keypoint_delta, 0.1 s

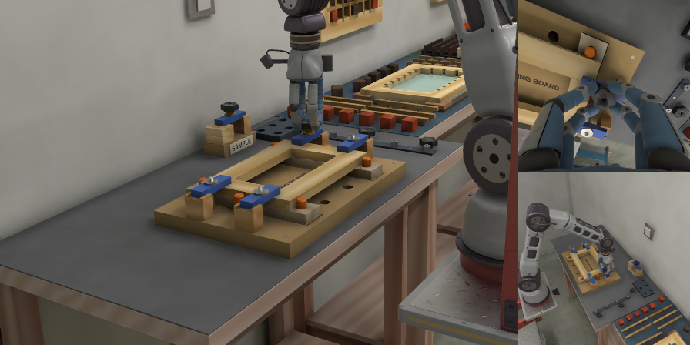R 77 457 1561, 0 100 -1, 22 0 98, 14, tips 18 -16 147, 18 14 146, -18 16 147, -18 -14 146. Base. Camera 531, -2 34 94, 100 5 0

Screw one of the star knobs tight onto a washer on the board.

R500499500498501496502501504t500498499i500501500m500501500r500499500 B500500500
